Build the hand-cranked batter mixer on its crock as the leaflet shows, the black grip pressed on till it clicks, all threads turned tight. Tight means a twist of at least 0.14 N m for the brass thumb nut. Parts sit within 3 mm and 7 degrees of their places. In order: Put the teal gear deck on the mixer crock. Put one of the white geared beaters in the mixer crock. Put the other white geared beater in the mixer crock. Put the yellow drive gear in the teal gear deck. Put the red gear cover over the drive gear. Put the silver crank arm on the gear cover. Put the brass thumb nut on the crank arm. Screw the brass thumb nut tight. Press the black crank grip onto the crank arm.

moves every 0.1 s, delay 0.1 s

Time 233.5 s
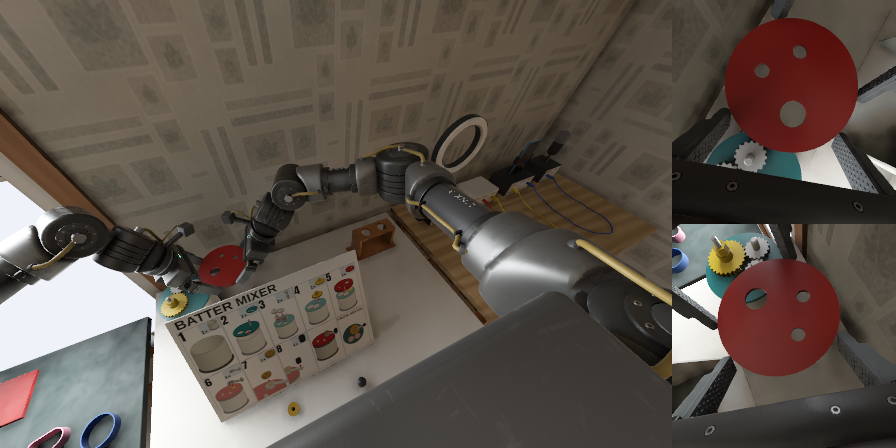C548 R432641339444582488478499598110e533571348 L414642329528592527569501427110e367578259

R462485475499491502500 L473485478501493498500e476483469
R461490474499491501500 L472490478501493498500e479487468
R460495475499491501500 L471495480501493499500
R462501477499491501500 L472500482501493499500
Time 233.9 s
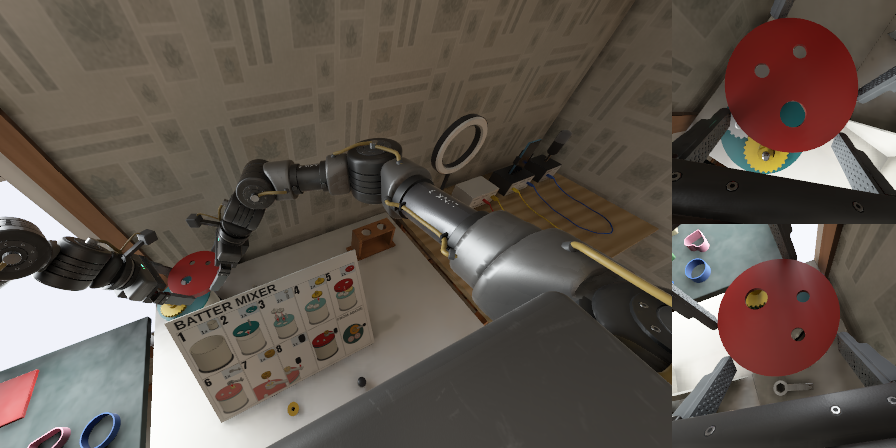C548 R418636331446582482467499595110e519567344 L401637319526592530576500435110e357572246

R467504480499492502500 L477504486501494499500
R474506484499494502500 L483505491501496499500
R484503488 L492503497
R492501492499497501500
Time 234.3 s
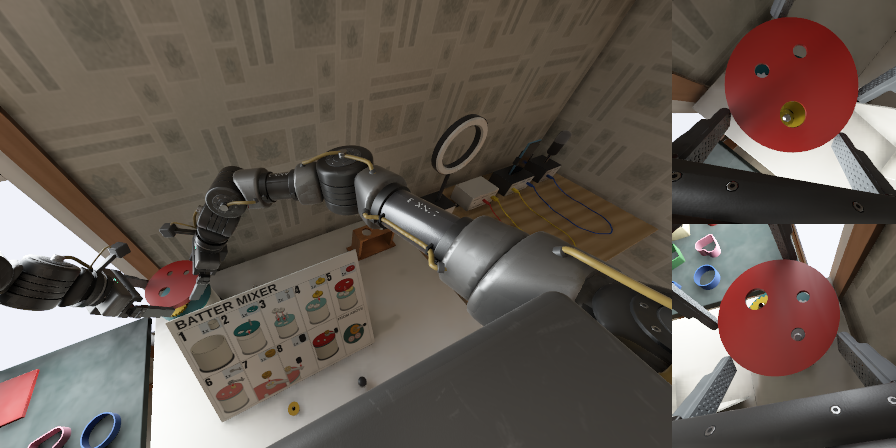C548 R408638326447582478460499592110e506567336 L391639312523592532581500441110e353571235

hold
L504498504502500499500
L504498503
hold
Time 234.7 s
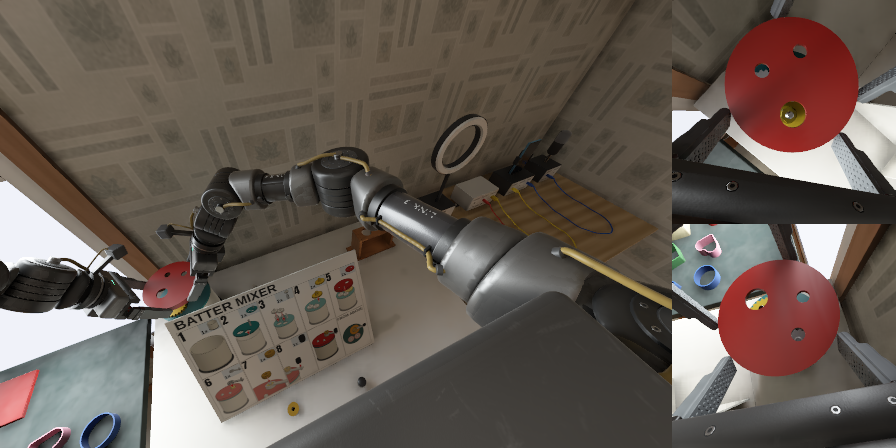C548 R407638325447582478460499592110e504567335 L390639312523592532581500442110e352571234

hold
hold
hold
R498505494497498502500 L505503503500500500500
R498510494496497503500 L505508503499499501500
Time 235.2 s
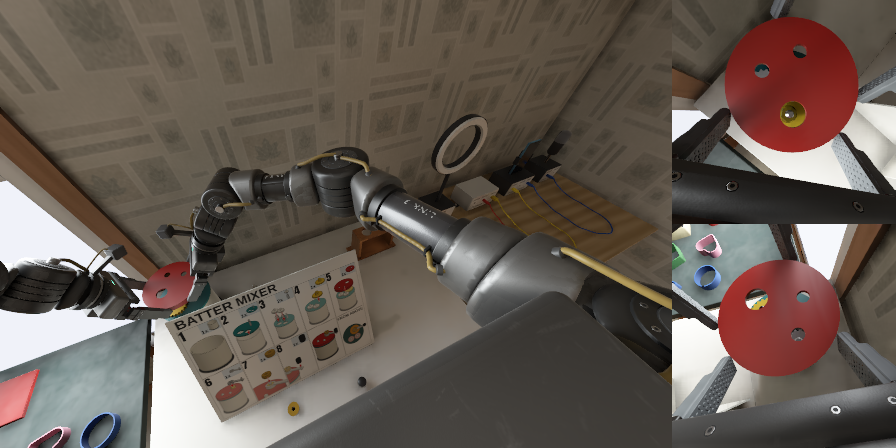C548 R407638325447582477460499591110e504567335 L390639312523592532581500442110e352572234

R498513494 L505511503
R497513494 L504511504
R497513493 L503512503
R497511493 L503510503
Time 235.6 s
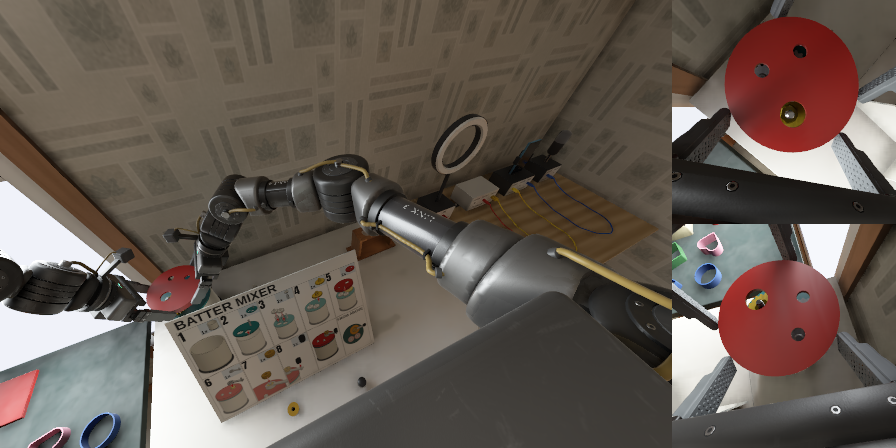C548 R407643325446580475459501591110e504570334 L391644311521593530582499443110e353573235

R497506494 L504506503
L504501504
hold
R497499494
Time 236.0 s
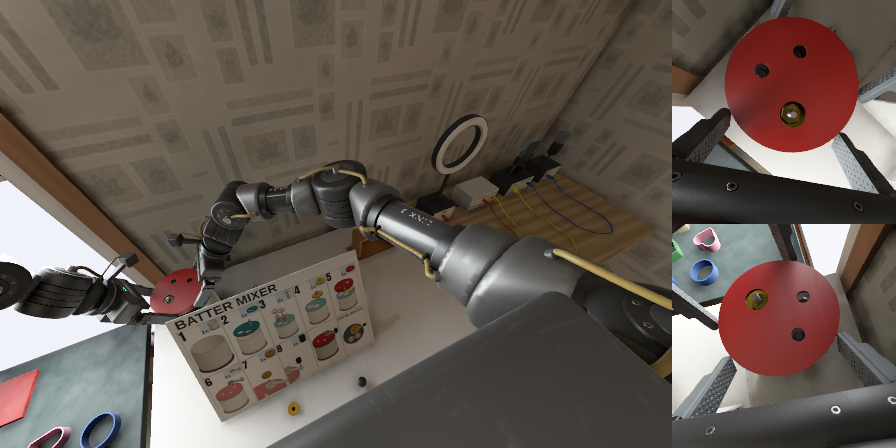C548 R407647325446580475459501591110e504572334 L391647311522593530582499443110e354575235

hold
R496501494 L503499503
R496503494 L503501504
R496504494 L503503504501500499500
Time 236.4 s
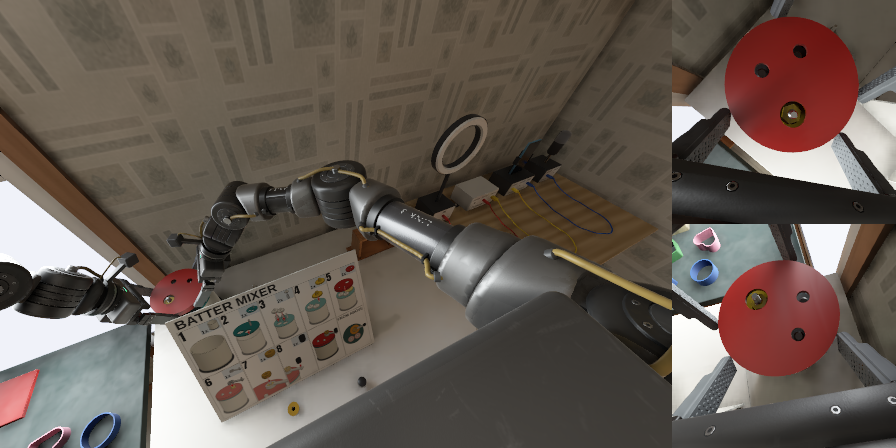C548 R407647325446580475458501591110e504572333 L391648311521593530582500443110e354575235

R497505494 L504503504
R497505494499498501500 L504504504
R497505494 L504504504
R497505494 L504503504
